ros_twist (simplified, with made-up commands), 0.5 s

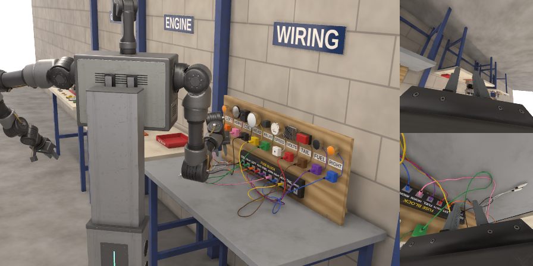R 465 -335 183, 42 -16 -89, 4 99 -16, 30. L 383 487 137, 69 -18 -71, 26 97 0, 30. Base. Camera -1596 -484 865, 95 12 -27, 13 -99 3

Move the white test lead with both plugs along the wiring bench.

right_twist: {linear: {x: 0.070, y: 0.100, z: -0.017}, angular: {x: -0.09, y: 0.16, z: 0.71}}
right_gripper: {position: 0.030}
left_twist: {linear: {x: 0.000, y: 0.000, z: 0.000}, angular: {x: 0.00, y: 0.00, z: 0.00}}
left_gripper: {position: 0.030}
cmd_vel: {linear: {x: 0.000, y: 0.000}, angular: {z: 0.000}}
